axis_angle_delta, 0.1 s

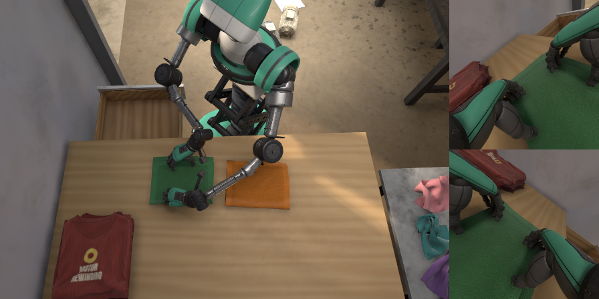R 508 109 824, 12 11 -99, 82 -57 4, 72, tips 15 4 124, 21 91 125, 4 91 126, -12 91 122, -27 92 108. L 608 199 824, -12 -11 -99, -53 85 -3, 74, tips 15 -2 124, 21 -91 125, 4 -91 125, -13 -92 122, -28 -93 108. Base. Camera 742 595 2176, -29 -28 -92, -70 71 0

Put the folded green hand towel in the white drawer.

right position: 0.1 0.1 -0.4; gripper: 7.3; thumb: 0.0 0.0 0.0; index: 0.0 0.0 0.0; middle: 0.0 0.0 0.0; ring: 0.0 -0.1 0.0; little: 0.0 0.0 0.0
left position: 0.0 -0.1 -0.2; gripper: 7.4; thumb: 0.0 0.0 0.0; index: 0.0 0.0 0.0; middle: 0.0 -0.1 0.0; ring: 0.0 0.0 0.0; little: 0.0 0.0 0.1
